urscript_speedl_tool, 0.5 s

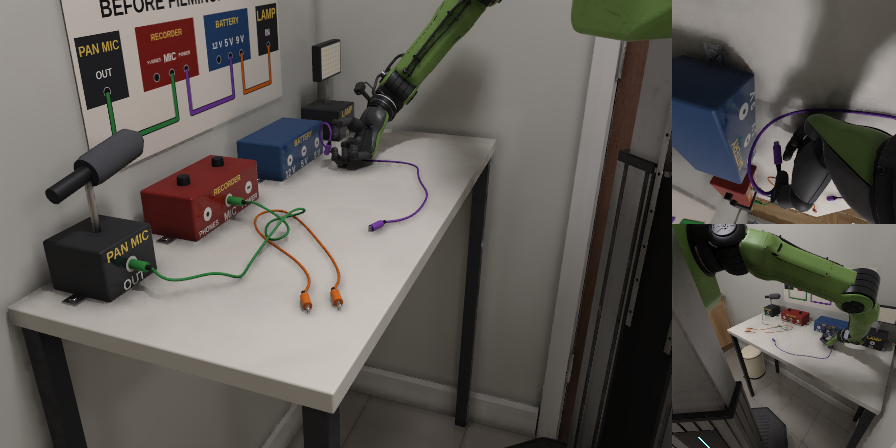R -15 362 1196, -70 -10 -71, 1 99 -15, 9, tips 17 28 107, 19 59 107, 6 45 72, -10 41 65. Base. Camera 419, -1 41 91, 100 2 0

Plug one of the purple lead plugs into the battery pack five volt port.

speedl(in_tool([0.000, -0.002, 0.001, -0.03, -0.01, -0.02]), a=5)
rq_move(203)
set_thumb([0.001, 0.003, 0.001])
set_index([-0.007, 0.015, -0.001])
set_middle([0.002, 0.000, 0.002])
set_ring([0.000, 0.000, 0.000])
set_base([0.000, 0.000, 0.000])
